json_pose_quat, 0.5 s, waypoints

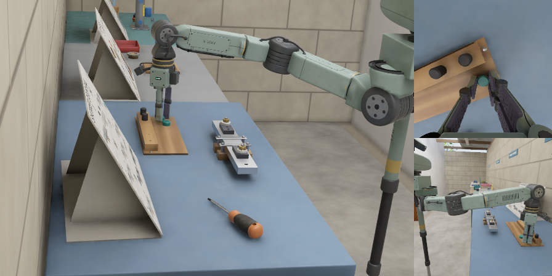R 817 -261 27, 0 0 -100, -40 -92 0, 22. Base. Camera 1055 1682 681, -18 -92 -35, -98 17 7
{"arm": {"position": [0.817, -0.261, 0.027], "rotation": [0.000, -0.979, 0.205, 0.001], "gripper": 0.022}, "base": [0.000, 0.000, 0.000]}

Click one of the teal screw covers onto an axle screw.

{"arm": {"position": [0.796, -0.241, 0.064], "gripper": 0.000}}
